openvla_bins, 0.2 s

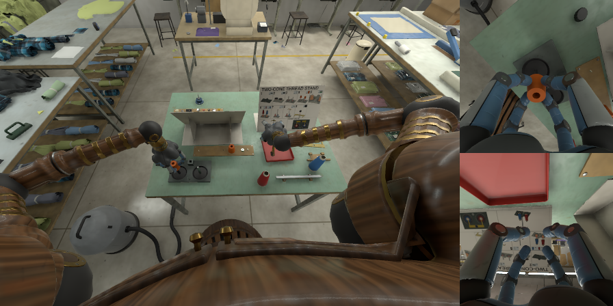R 246 -147 946, 4 -35 94, -69 -69 -23, 45, tips 0 -32 179, 32 0 179, 0 32 179, -32 0 179. L -304 63 832, 0 52 85, -26 -82 50, 34, tips 0 27 178, 27 0 178, 0 -27 178, -27 0 178. Base. Head -11 58. Camera 870, 0 -52 -85

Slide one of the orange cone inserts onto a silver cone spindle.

128 128 128 128 128 128 58 128 128 128 128 128 128 128 128 128 128 128 128 128 138 144 128 128 128 25 128 128 128 128 128 128 129 129 127 128 128 128 128 128 128 128 128
